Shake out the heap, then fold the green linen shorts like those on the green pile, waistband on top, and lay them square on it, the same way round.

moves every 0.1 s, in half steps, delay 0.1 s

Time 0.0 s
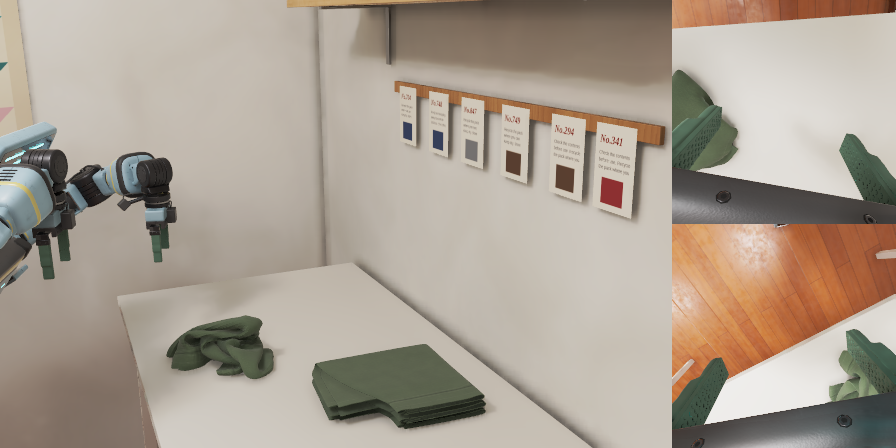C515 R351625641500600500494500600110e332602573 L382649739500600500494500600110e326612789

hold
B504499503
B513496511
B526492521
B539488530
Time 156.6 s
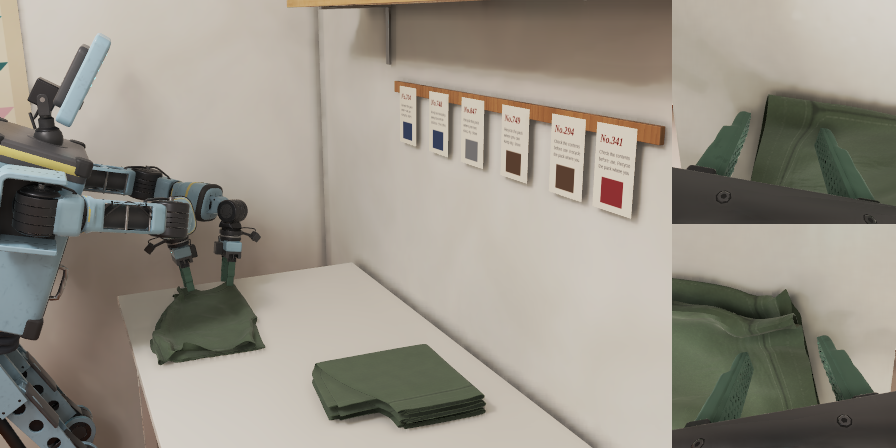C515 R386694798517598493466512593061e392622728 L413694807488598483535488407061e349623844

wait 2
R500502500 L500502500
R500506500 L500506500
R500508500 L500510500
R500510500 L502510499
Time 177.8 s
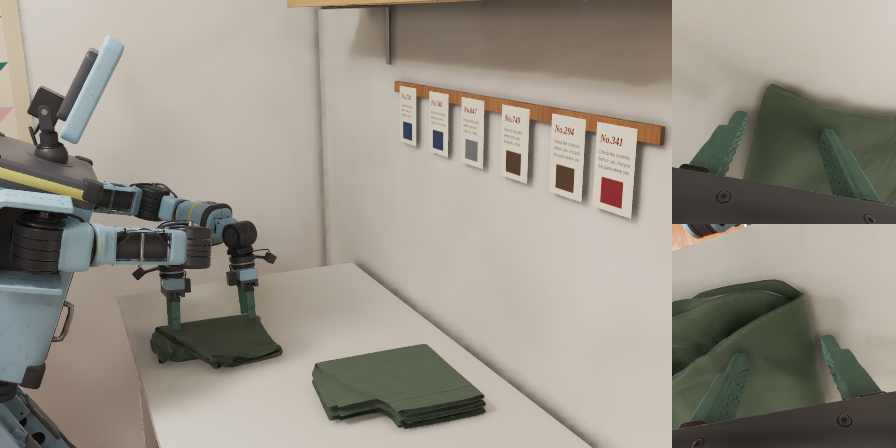C515 R389694724500598482465517592067e416622664 L436694740506599484535483408067e366624786

R500510500 L500510500
R500510500 L500510500
R500512500 L500510500
R500512500 L500510500
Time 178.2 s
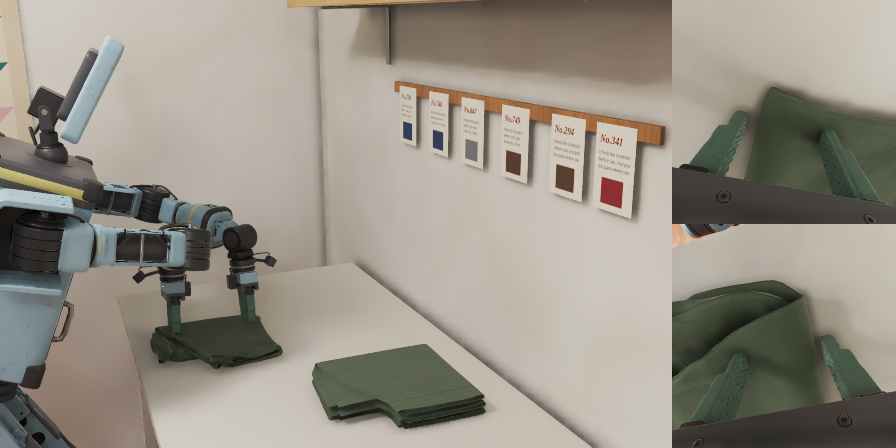C515 R389696724500598482465517592067e415623664 L436696740506599484535483408067e366626786

R500510500 L500512500
R500510500 L500512500e502498499
R500512500 L500512500
R500500500 L500500500
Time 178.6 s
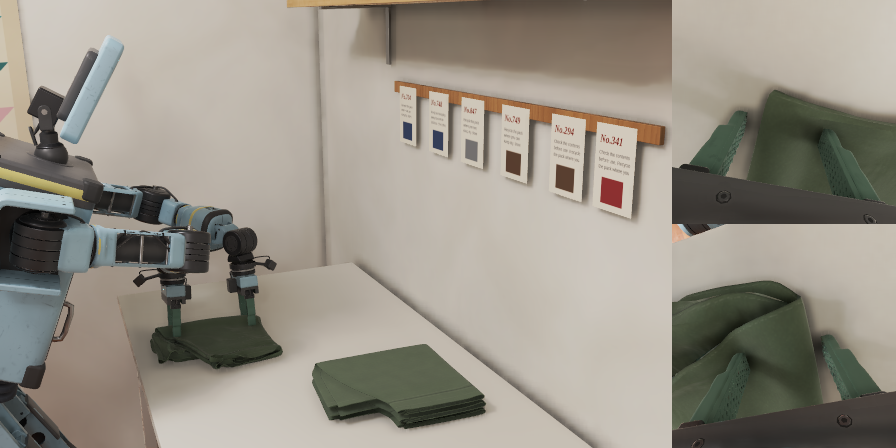C515 R389699724500598482465517592067e415624664 L436699740506599484535483408067e366626785

hold
hold
hold
hold
hold
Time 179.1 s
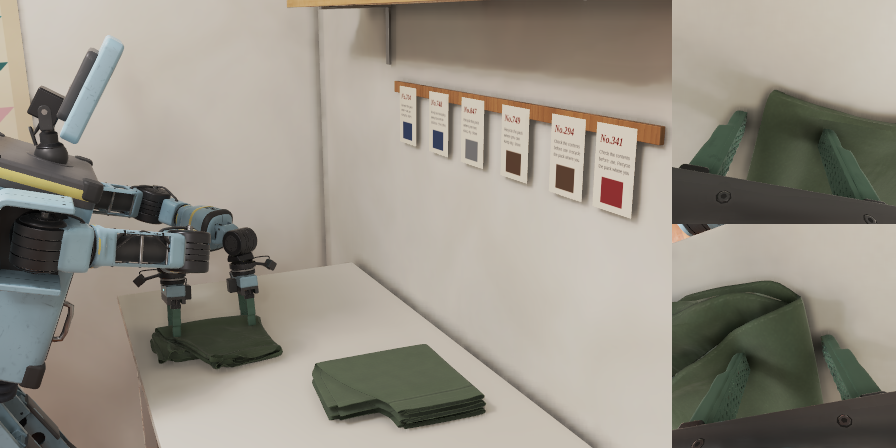C515 R389698724500598482465517592067e415624664 L436698740506599484535483408067e367626785

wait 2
R499502498 L502502499
R499504498 L502504499
R502506499 L502506499
R502506499
hold
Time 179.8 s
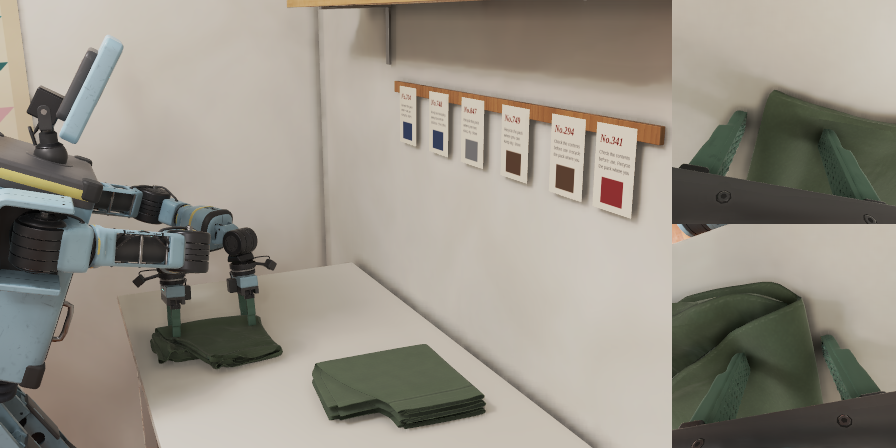C515 R389699724500598482465517592067e415624664 L436699740506599484535483408067e367626785

R502506499498500501492 L502506499499502498492
R502506496 L502506496
R502506496497500500486 L503506495499500498488
R503506495 L502506493
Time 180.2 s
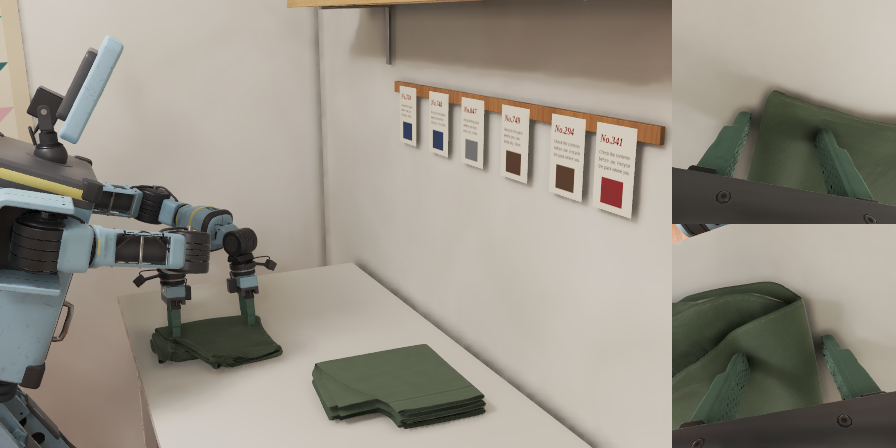C515 R389699724499598482465516592067e415625664 L436699740506599484535483408054e367626785

R503506492497500500479 L502504496497500500493
L502504493
R502502493497500500490 L503504495500500500493
R503502495 L503504495
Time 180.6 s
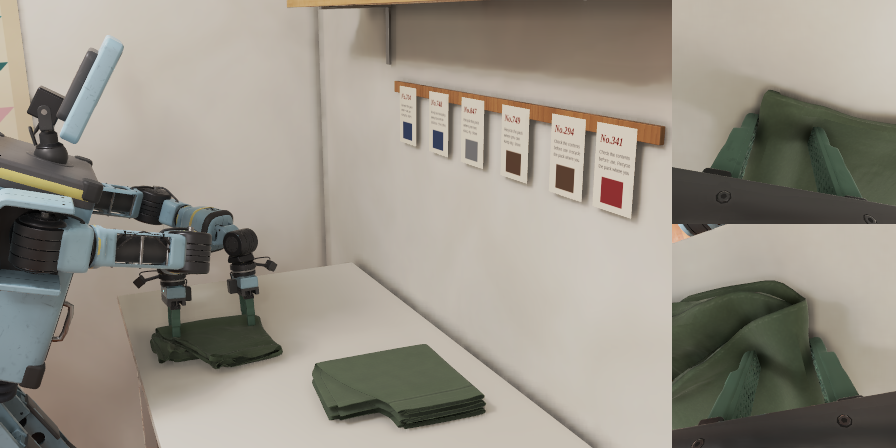C515 R389699723499598482465517592042e416625663 L436699739506598484535483408042e367626784

R503504495500500500490 L502504499500500500492
R503504495 L502504496
R502504496500500500493 L502504496500500500493
R502504496 L502506496
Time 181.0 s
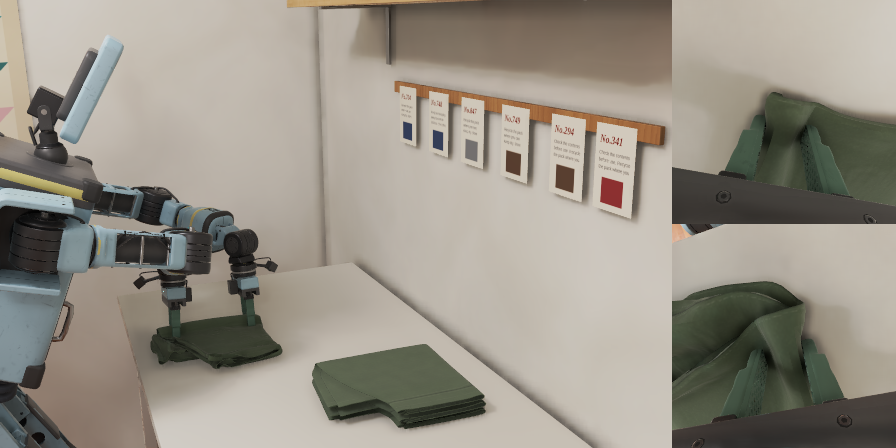C515 R389699722500598481465517592029e416625663 L437699738506598484535482408029e368627784

R502504496500500500492 L500506497500500500492
R503504495 L502506496
R502506496500500500492 L502506499501500502492
R502506496 L500506497
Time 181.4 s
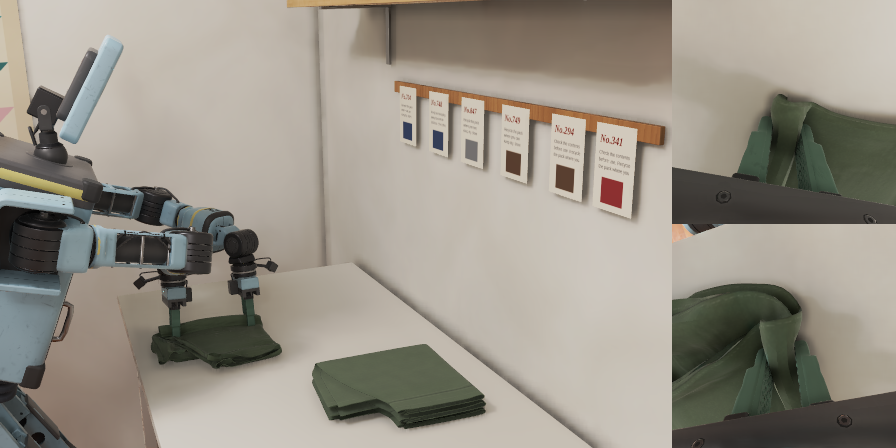C515 R390699721500598481465517592018e417624662 L437699737507598483535482408018e368627783

R502506493500500500491 L502508499500500500492
R502504493 L502506496
R502506493498500501493 L503506497503500500493
R503506495498500501493 L503506497503500500493
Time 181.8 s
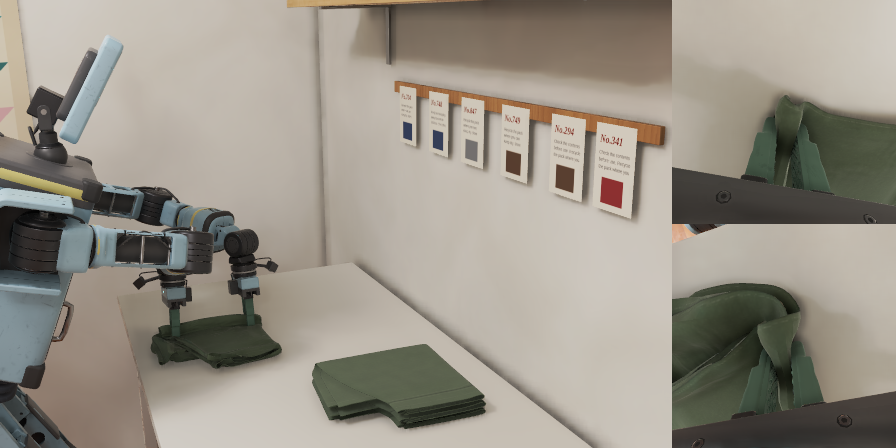C515 R390699721500598482465517592013e417624661 L437698736506598483535482408013e368627783

R503506495500500503494 L503508497500500500494
R502504496501500502494 L502506499500500500494
R502506496500500500494 L502506499500500500494
R500506497
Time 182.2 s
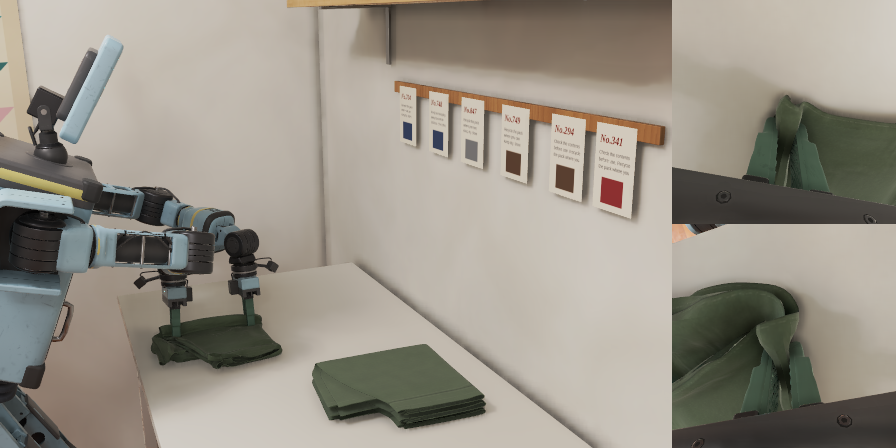C515 R390698720500598482465517592011e418624661 L437698736506598483535482408013e369627783

hold
hold
R502492493 L503490497
R504474489 L505474493
R508454485 L508454488
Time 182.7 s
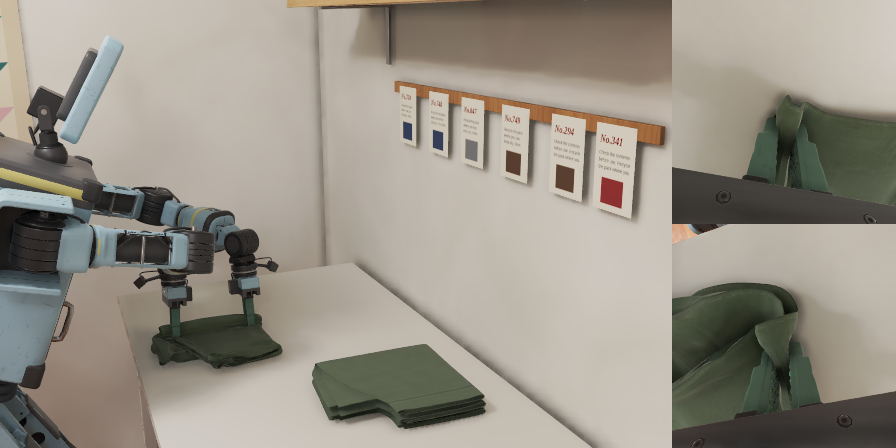C515 R390697720500598481465517592011e418623660 L437697735506598483535482408012e369626783

R510438484 L508436482
R511430482498500501500 L510430481
R511432479 L511432479501500502500
R513434478 L511434479
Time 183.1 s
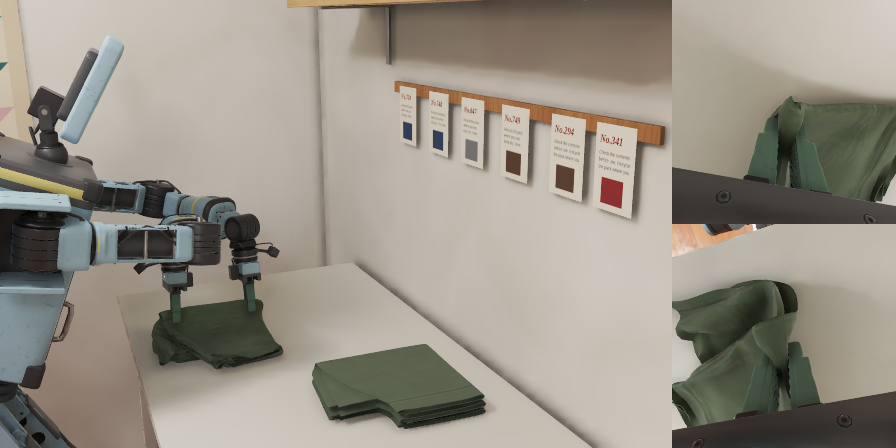C515 R393685716500598481465517592010e423617657 L439685732507598484534482408012e371621782

R516434478 L513434478e518462490
R514436477500502500500 L514434477
R516436476 L514436477502500499500
R519436473502500499500 L516436473500500497500
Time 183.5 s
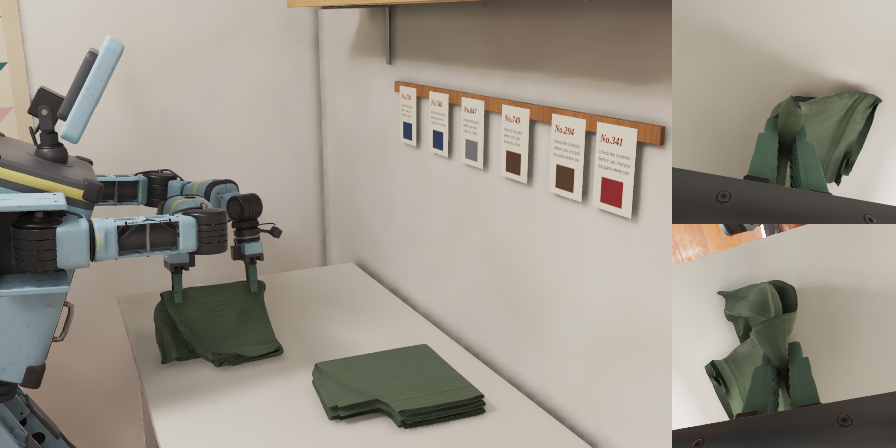C515 R396671711499598481465517592010e428608651 L442671727506599484535483408012e375613780

R519434470503498497500 L519434470502500496500
R522434470503500497500 L522434470502500496500
R523434469505500496500 L525436470503498495500
R525438470503500495500e512452463 L527438471502498493500e519462473
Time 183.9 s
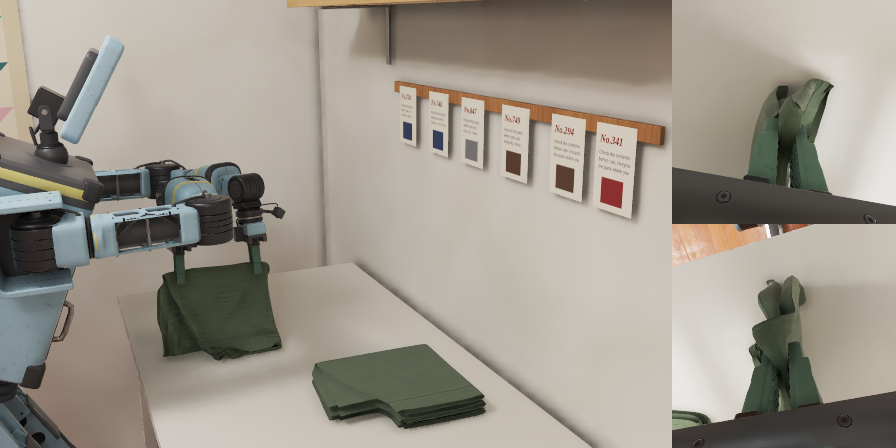C515 R400656705501599484465516592010e432600644 L446656721509599485534483407012e379607775

R526440472503500495500e507436462 L527440471502500493500e517460471
R527444476505500493500e504438465 L527444476502500493500
R530448479505498493500 L530448479503500492500
R534454484502498493500 L534454484502500493500
